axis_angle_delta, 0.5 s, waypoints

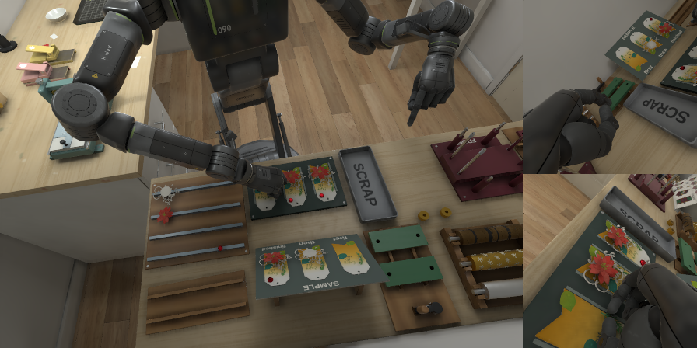R 416 -37 14, 0 0 -100, 19 98 0, 0, tips 17 36 106, 18 57 108, 7 44 68, -10 41 61, -22 40 55. L 392 384 162, 23 -16 -96, -80 54 -28, 0, tips 33 -78 94, 29 -110 122, 6 -40 64, -10 -38 59, -22 -38 55. Base. Camera 786 -104 747, -50 6 -86, 28 96 -9

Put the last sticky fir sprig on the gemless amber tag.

right position: 0.1 -0.2 -0.8; rotation: 0.14 -0.18 -0.97 0.8; gripper: 0.2; thumb: 0.0 -0.4 0.1; index: 0.0 0.4 0.0; middle: 0.0 -0.1 0.2; ring: 0.0 0.0 0.2; little: 0.1 0.0 0.2
left position: 0.0 0.0 0.0; thumb: 0.0 0.0 0.0; index: 0.0 0.0 0.0; middle: 0.0 0.0 0.0; ring: 0.0 0.0 0.0; little: 0.0 0.0 0.0
base: 0.0 0.0 0.0
